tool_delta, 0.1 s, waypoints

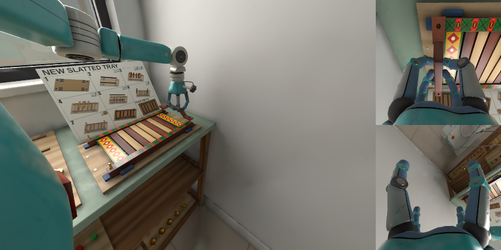R 291 -64 144, 0 100 0, -74 0 67, 126, tips 0 -73 123, 72 0 123, 0 72 123, -72 0 123. L -44 243 541, 0 100 -1, 5 -1 -100, 22, tips 0 17 123, 18 0 123, 0 -18 122, -18 0 122. Base. Head 42 32. Camera 330, 0 53 85, 100 0 0

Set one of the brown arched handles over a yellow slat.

R500500500500500500500 L498500510500499500486t500479488i470502481m502529481r528502482 B500500500 E495498
